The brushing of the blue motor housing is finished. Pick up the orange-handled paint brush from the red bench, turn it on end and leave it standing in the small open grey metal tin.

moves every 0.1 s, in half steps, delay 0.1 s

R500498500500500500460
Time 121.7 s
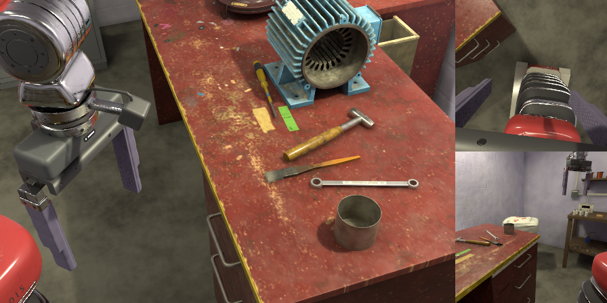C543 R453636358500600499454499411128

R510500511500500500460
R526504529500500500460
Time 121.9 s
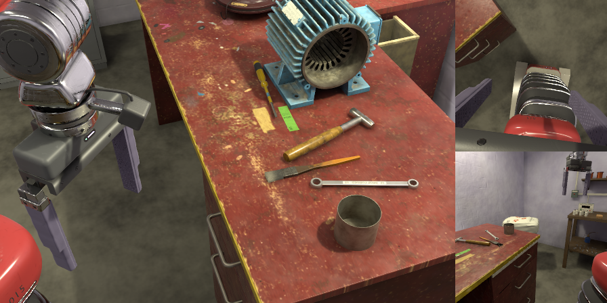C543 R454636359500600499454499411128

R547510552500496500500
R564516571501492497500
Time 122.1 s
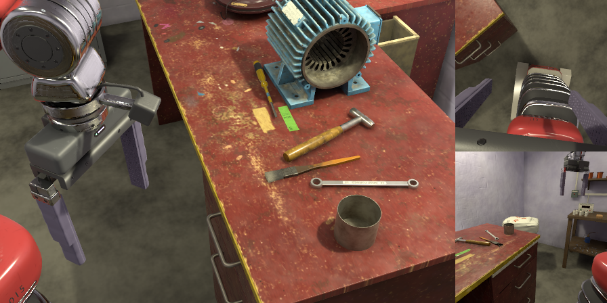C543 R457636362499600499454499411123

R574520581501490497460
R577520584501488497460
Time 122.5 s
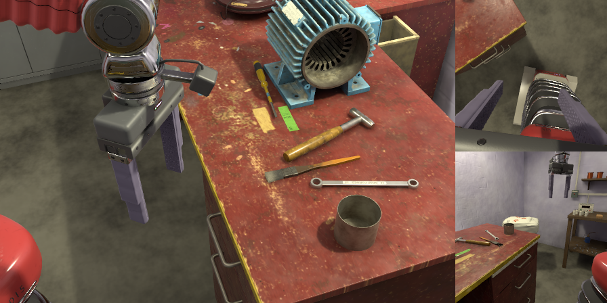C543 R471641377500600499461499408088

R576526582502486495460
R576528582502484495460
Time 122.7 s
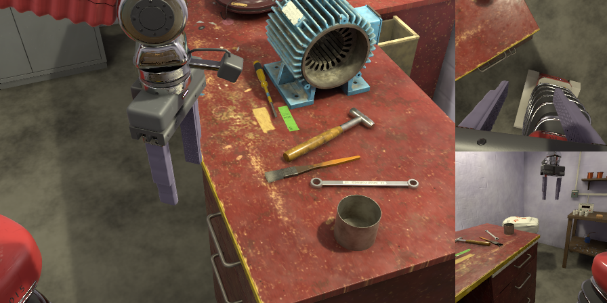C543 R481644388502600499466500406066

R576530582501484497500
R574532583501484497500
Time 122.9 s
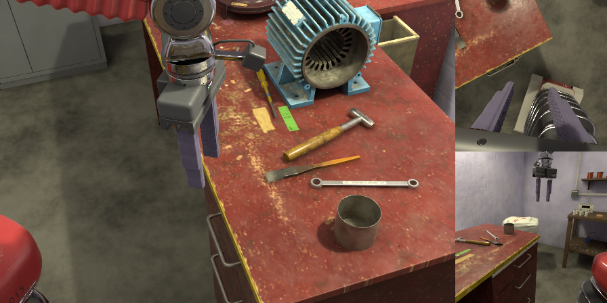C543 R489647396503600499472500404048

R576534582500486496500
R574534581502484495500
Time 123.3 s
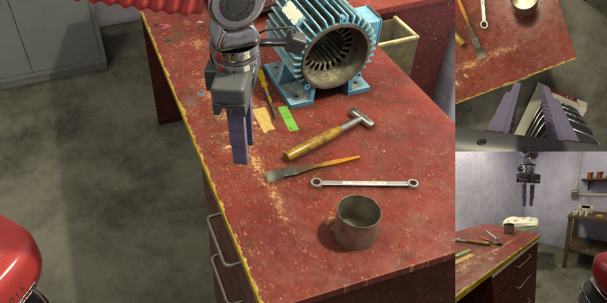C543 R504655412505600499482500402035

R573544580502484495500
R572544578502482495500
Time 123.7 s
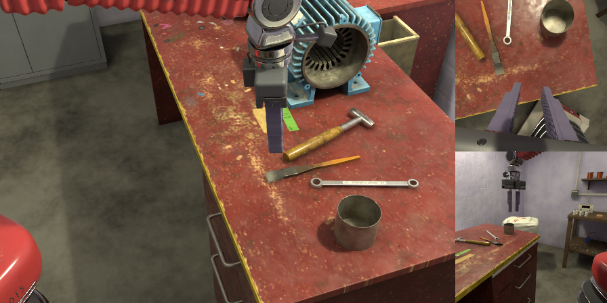C543 R519664427507600500494501400035

R568556575502480495500
R566560572502480495500
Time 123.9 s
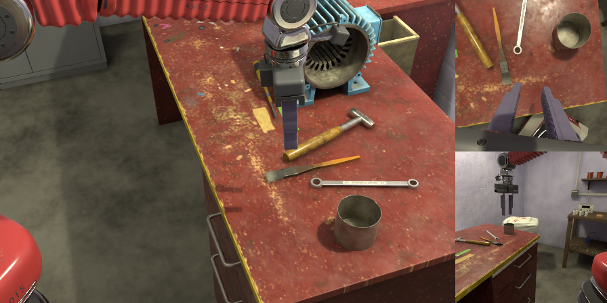C543 R524668433508600500499500400035

R564564568501478493500
R563572564501478493500
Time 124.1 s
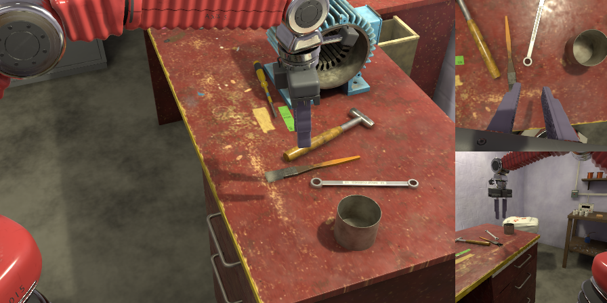C543 R530675440509600501506501400035

R556578561501476493500
R550588553501476493500
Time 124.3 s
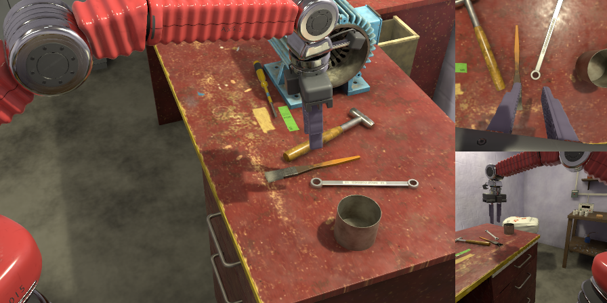C543 R538684447511599502516500401035

R539584541502480495500
R525574527500488496500
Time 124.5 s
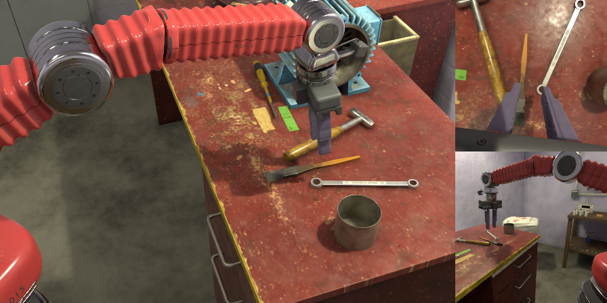C543 R541691451512599503522500402035

R515556515501494497500
R506540508
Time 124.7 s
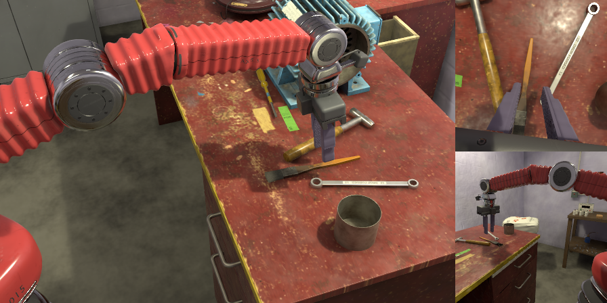C543 R543700454513599503526500403035

R503522501
R501508502
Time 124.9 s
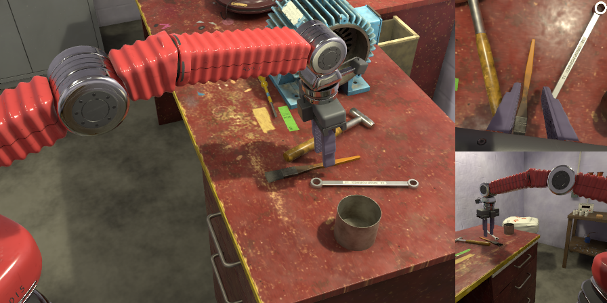C543 R544703454513599504526500403035

hold
hold
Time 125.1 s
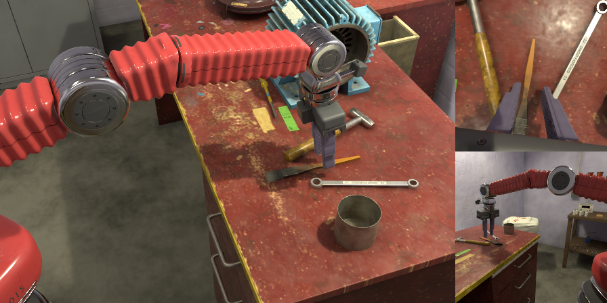C543 R544703454513599504526500403035

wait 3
R500494500
hold
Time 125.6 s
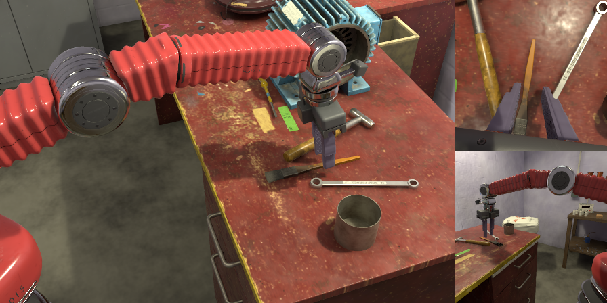C543 R544703454513599504526500403035

hold
hold
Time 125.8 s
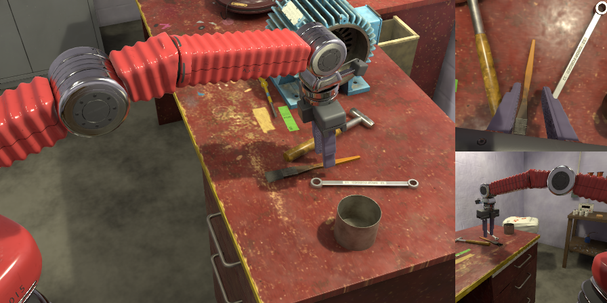C543 R544703454513599504526500403035

R498500501
R497502504
R497506504
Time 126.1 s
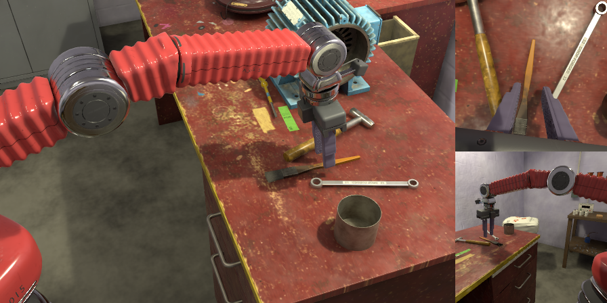C543 R544703454513599504526500403035

R498508505
R498510505
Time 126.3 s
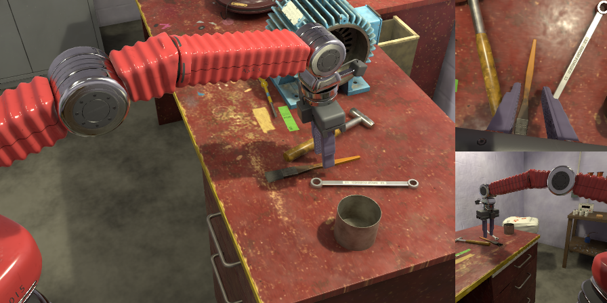C543 R544704454513599504526500403035

R497508506
R497510504
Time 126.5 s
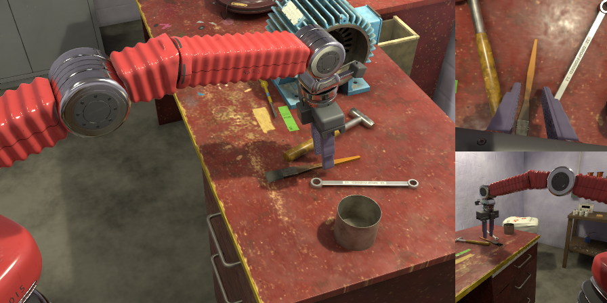C543 R544705455513599504526500403035

R499510503
R501510502
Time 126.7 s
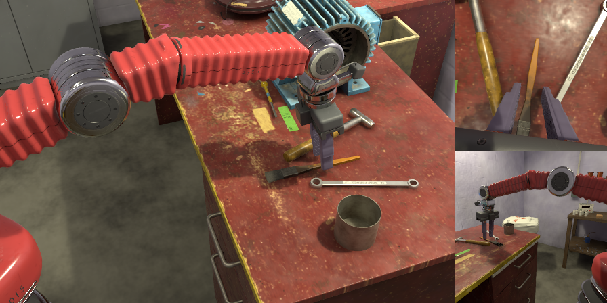C543 R543706455513599504526500403035

R500510500
R498510501
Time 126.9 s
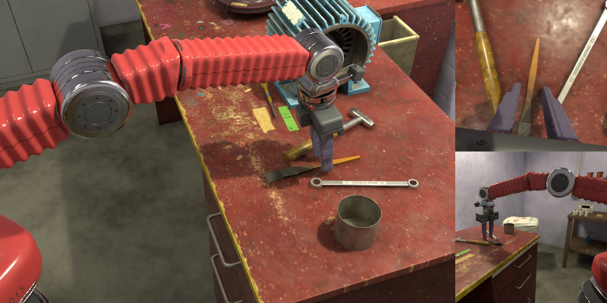C543 R544707455513599504526500403035

R500510500
R500508500
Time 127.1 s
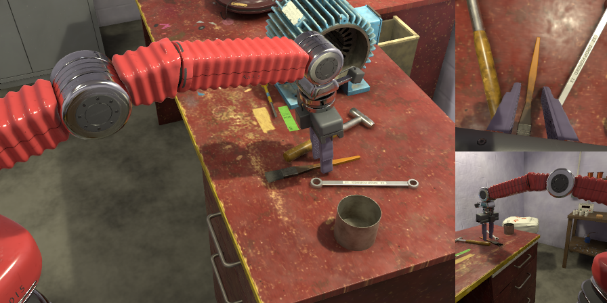C543 R543709455513599504526500403035

R500510500
R500510500
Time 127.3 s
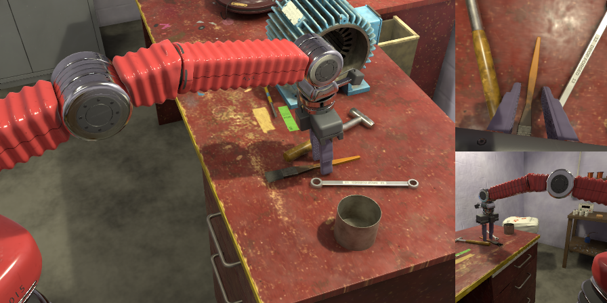C543 R543710455513599504526500403035

R500510500
R500498500
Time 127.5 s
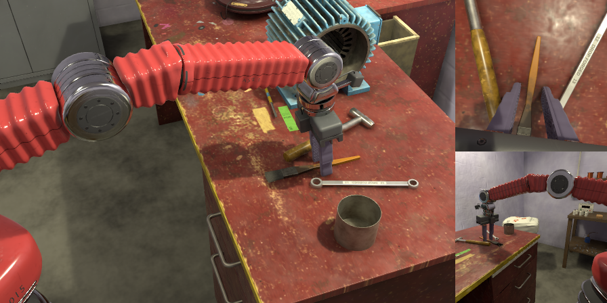C543 R543711455513599504526500403035

hold
hold
hold
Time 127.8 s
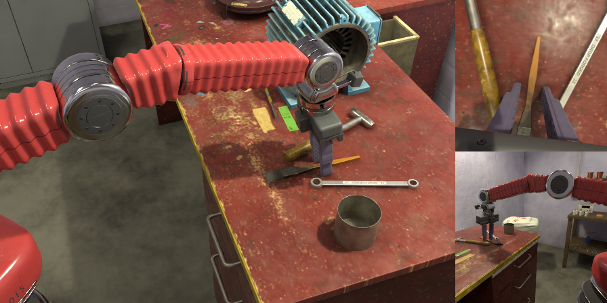C543 R543711455513599504526500403035

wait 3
R500496500500500500465
hold
hold
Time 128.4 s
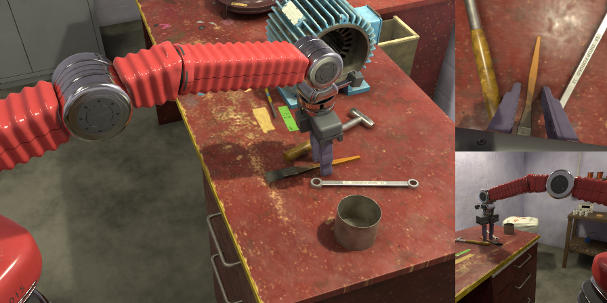C543 R543710455513599504526500403035

hold
hold
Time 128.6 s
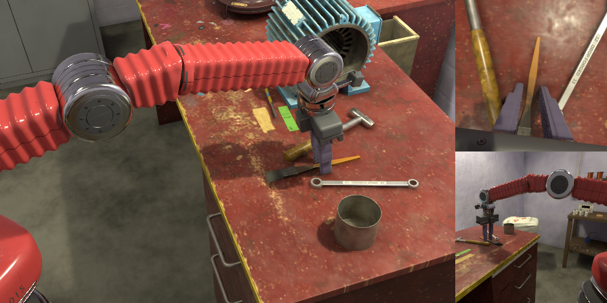C543 R544710455513599504526500403018

hold
R498498501
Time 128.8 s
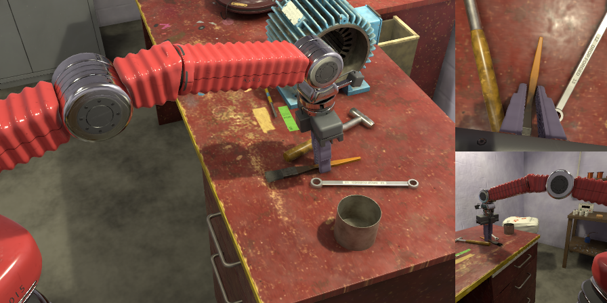C543 R544710455513599504526500403016

hold
hold
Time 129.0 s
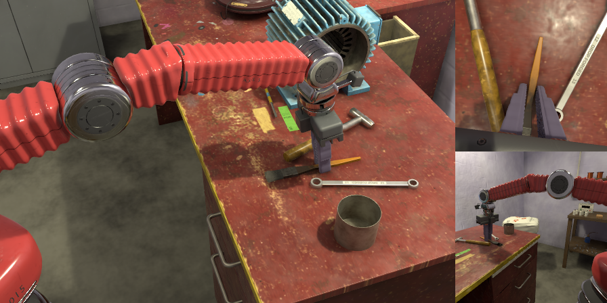C543 R544710455513599504526500403016

hold
R502472499
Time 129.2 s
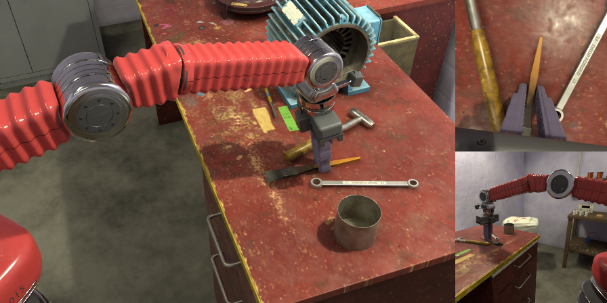C543 R543710455513599504526500403016

R504446500503498496500
R509424500511492490500
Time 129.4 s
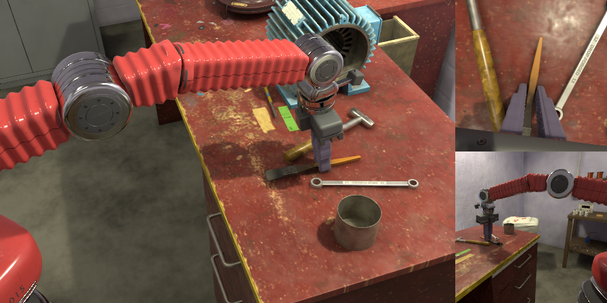C543 R544708455513599504526500403016

R507422501519486484500
R509418500523482479500
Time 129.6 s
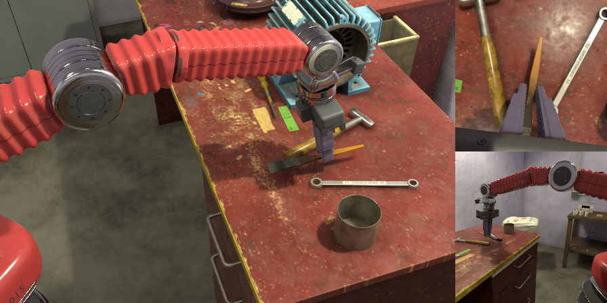C543 R545699455519598511531504405016

R508418498524482476500
R512424494526480476500
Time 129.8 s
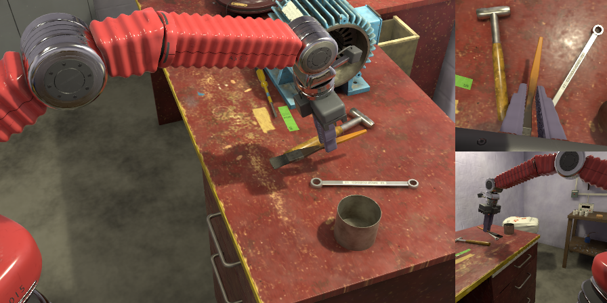C543 R545693456524595517536508407016

R512426489528480476500
R514432484527480477500
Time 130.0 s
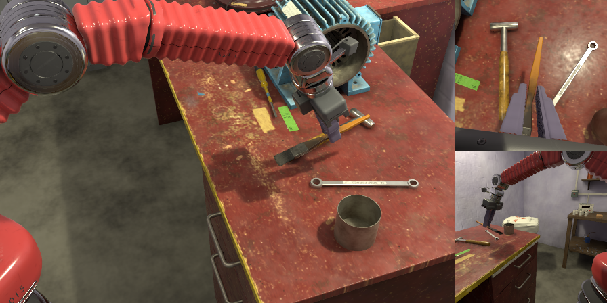C543 R547684454532590530545514412016

R515432481526480476500
R515438477526480476500
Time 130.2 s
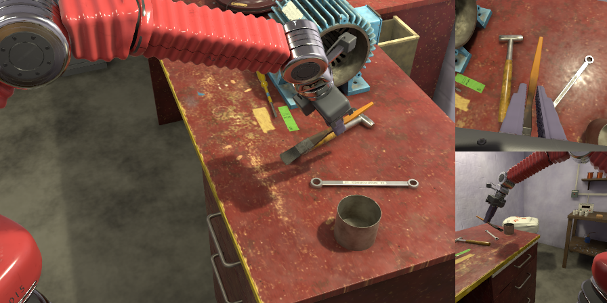C543 R548677453537584540552517416016

R513440473527480475500
R513446469526480476500
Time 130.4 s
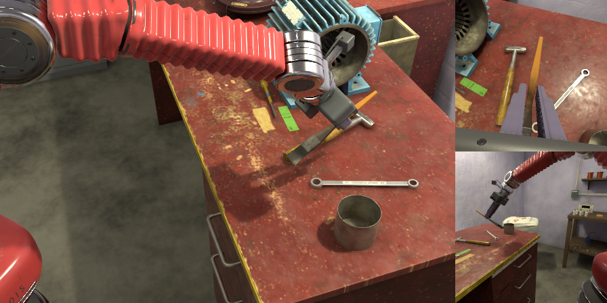C543 R549673451540579548557519420016

R514448466526478476500
R515452463526478476500
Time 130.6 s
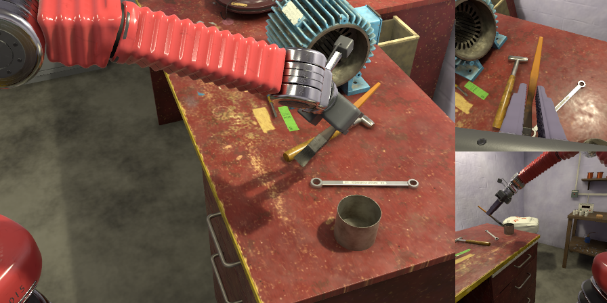C543 R551667446543569559566521428016

R514454461527478475500
R511458460527480475500
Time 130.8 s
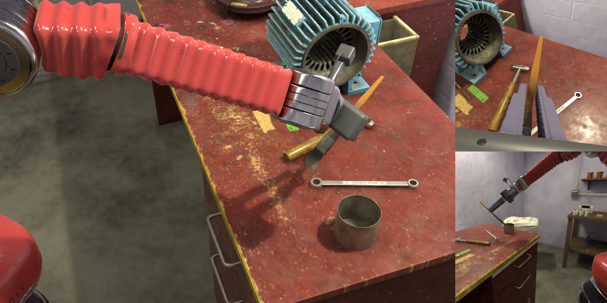C543 R552663443543562566571521433016

R509460457527480475500
R508464455527480475500
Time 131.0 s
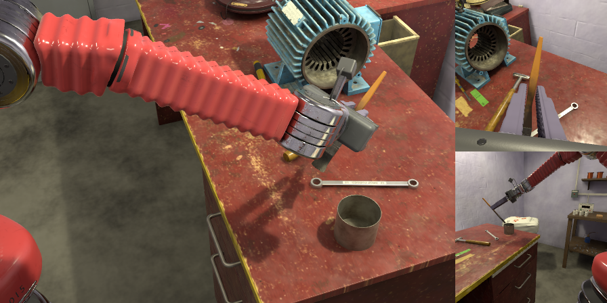C543 R553659438543549576579521442016

R507470452527480475500
R505476453527480475500
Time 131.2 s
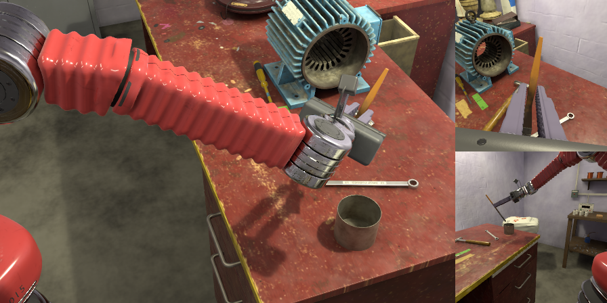C543 R554656434541538583584518449016

R502478452526480476500
R500482453526478476500
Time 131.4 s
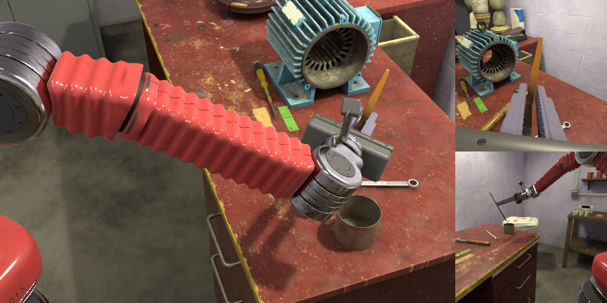C543 R554654429538527588589515457016

R498486452526478476500
R494492454527480475500
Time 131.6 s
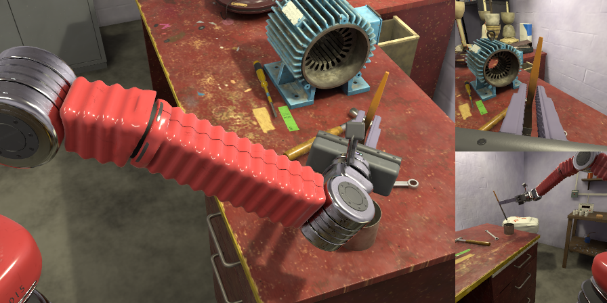C543 R554653425534519592592512463016

R490494455527480475500
R491498460525482478500
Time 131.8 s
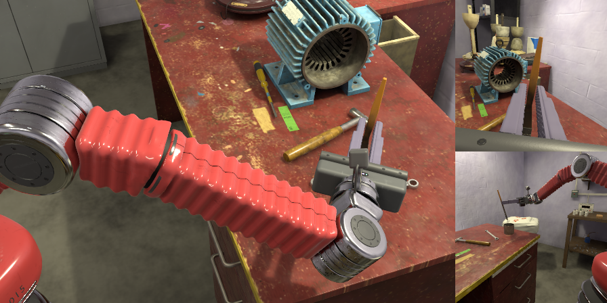C543 R554652420529508595595507470016

R492502466520484483500
R493506479514490488500
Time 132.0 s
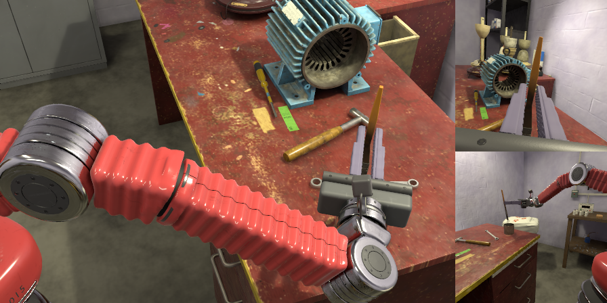C543 R553653416522497597598501478016

R497510486510494493500
R500506491
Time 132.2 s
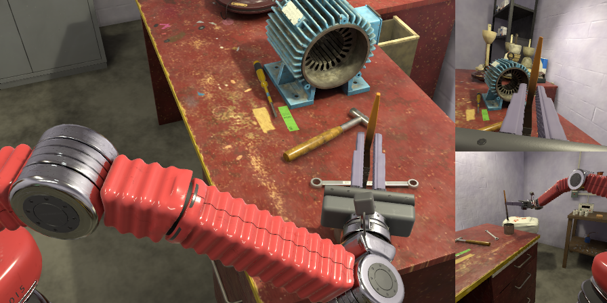C543 R552653414520493598598499480016

hold
hold
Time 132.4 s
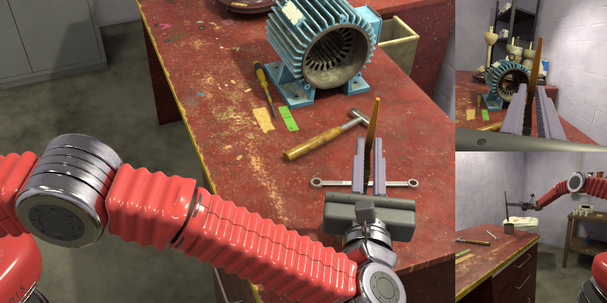C543 R552654414519492598598498480016

hold
R502516504
R505538504
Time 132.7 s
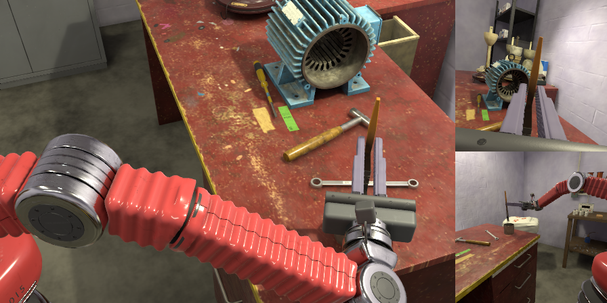C543 R552654414519492598598498480016

R506558508
R507562510
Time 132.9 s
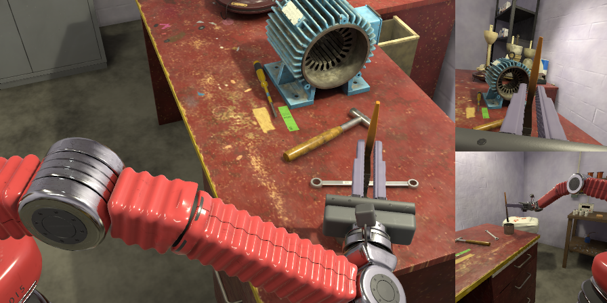C543 R553658414519492598598499481016

R506566517
R507564521
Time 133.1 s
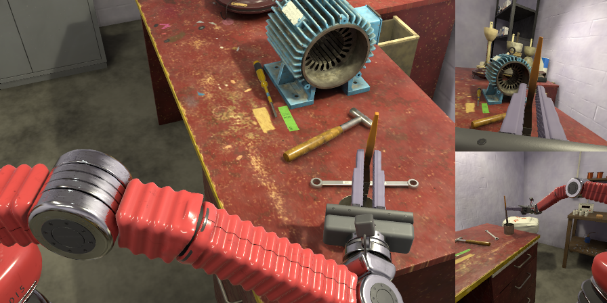C543 R554666415519492598598498481016

R505550522
R504534516
